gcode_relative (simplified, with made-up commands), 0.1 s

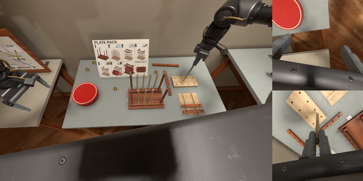R 515 -460 1062, 0 -1 -100, -79 61 -1, 9. L 402 380 1133, 0 0 -100, -87 50 0, 110. Base. Head -11 61. Camera 114 -12 1573, 47 -9 -88, -18 -98 0

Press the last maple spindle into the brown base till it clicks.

T1 G91 G1 X-8.3 Y22.2 Z0.0 A0.0 B0.0 C0.0 S0.0
